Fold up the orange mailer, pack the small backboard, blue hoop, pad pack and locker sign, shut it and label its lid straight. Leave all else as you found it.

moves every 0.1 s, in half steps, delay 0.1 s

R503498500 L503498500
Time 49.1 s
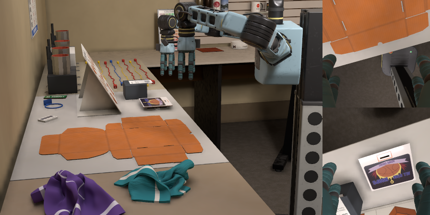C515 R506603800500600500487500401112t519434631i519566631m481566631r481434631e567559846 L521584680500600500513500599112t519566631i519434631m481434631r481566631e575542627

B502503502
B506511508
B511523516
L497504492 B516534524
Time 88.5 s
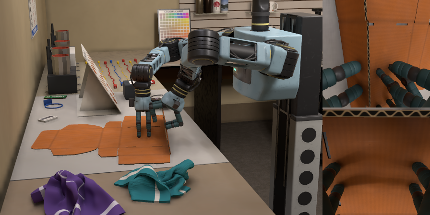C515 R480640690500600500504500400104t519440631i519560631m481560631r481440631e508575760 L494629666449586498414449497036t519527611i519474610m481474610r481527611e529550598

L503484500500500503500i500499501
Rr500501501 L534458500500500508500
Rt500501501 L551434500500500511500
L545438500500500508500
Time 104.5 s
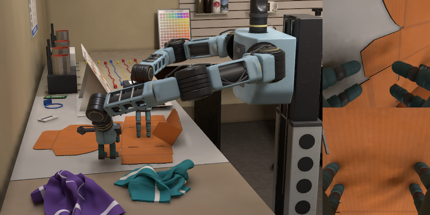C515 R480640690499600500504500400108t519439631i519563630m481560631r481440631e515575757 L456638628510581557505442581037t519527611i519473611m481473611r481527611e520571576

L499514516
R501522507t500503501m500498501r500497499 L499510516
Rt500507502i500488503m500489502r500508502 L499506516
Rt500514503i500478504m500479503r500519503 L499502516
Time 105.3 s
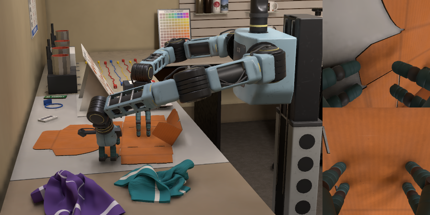C515 R480639690499600500504500400083t519449633i519549633m481549634r481449634e515575757 L455641631509582557505443582038t519527611i519473611m481473611r481527611e519572578

Rt500499500i500498501m500497500r500505500 L500492511500502500500i500501499
Rt500497499i500501500m500501500r500501500 L500490511500502503500
Rt500495500i500504500m500504500r500498500 L501490510501502510500
Rt500494499i500506499m500506499r500496499 L503492511501502518500i500503498
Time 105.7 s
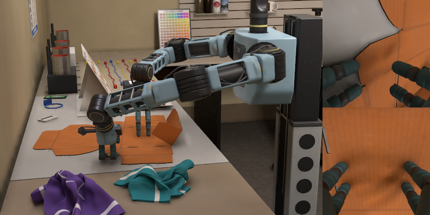C515 R480639690499600500504500400083t519450633i519548633m481548633r481450633e515575758 L455639631509582556506443582039t519527611i519472612m481473611r481527611e519572577

Rt500494499i500507499m500507499r500495499 L503494511503502525500i500503497
Ri500507499m500507499r500493499 L503498511504502530500
Rt500497499i500508499m500507499 L503500511506500531500i500503497
Rr500492499 L503502511506500531500i500503497
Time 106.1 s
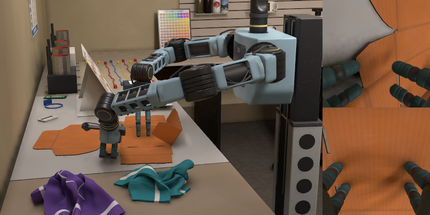C515 R480639690499600500504500400089t519443632i519549633m481553633r481450633e515575758 L455639631498582557513444582038t519527611i519473612m481473611r481527611e523570571

Ri500509499m500503499 L503504511504494530500
Rt500499500 L501506513501488527500
L501504513501486521500
Rt500498500i500513498m500503499r500489498 Li500501499
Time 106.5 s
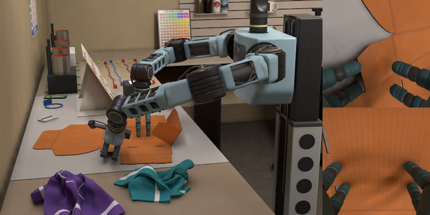C515 R480639690499600500504500400092t519441631i519549633m481558632r481449632e515575758 L455639632479579558520446582036t519527611i519474610m481473611r481527611e528569564

Ri500515497r500487497 Li500501500
Ri500517496r500485497
Ri500519497r500487498
Rt500501500i500516497 Li500501500
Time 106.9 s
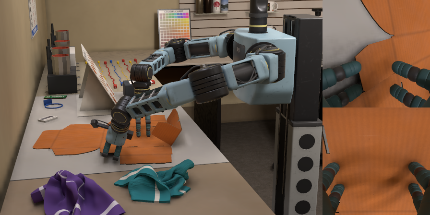C515 R480640690500600500504500400105t519438631i519559631m481560631r481439630e515575758 L455639632474578557519446582036t519527611i519474610m481473611r481527611e529569563

Rr500495499 Li500501500
Ri500503499r500499500 L497500508501494501500i500501500m500500499e497488503
Rt500503501i500494502r500501500 L493500513500484503500i500501500m500501499e496480504
Ri500491502r500502500 L490500516500474503500i500501500
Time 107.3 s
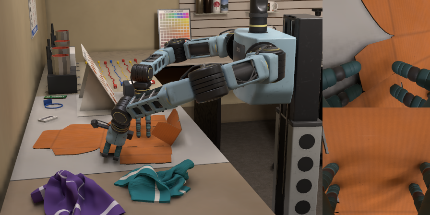C515 R480640690499600500504500400112t518438630i519570629m481560631r481433630e515575758 L455639633473577557518446582037t519527611i519474610m481473611r481527611e529568563

Ri500491502r500504501 L490500516500468503500i500500501
Rt500504501i500493501m500501501r500505501 L490500516500466500500i500500501
Ri500494501r500505501 L492500514500462500500e486460520
Rt500505502i500494502r500506502 L490500510501462499500e487468518
